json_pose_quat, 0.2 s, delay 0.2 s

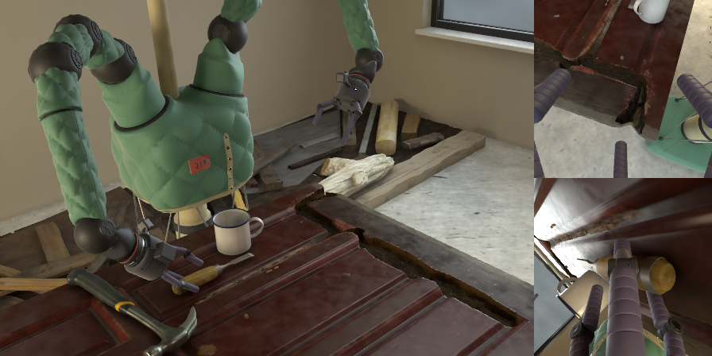R 534 -299 843, 7 70 -71, 8 -71 -70, 54. L 443 212 992, 25 -78 -57, -74 -54 41, 102. Camera 1487 -764 1575, -73 52 -44, 61 79 -7
{"right": {"position": [0.534, -0.299, 0.843], "rotation": [0.379, -0.924, -0.023, -0.047], "gripper": 0.054}, "left": {"position": [0.443, 0.212, 0.992], "rotation": [0.358, 0.827, -0.322, 0.291], "gripper": 0.102}}

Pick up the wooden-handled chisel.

{"right": {"position": [0.534, -0.299, 0.842], "rotation": [0.378, -0.924, -0.022, -0.048], "gripper": 0.014}}
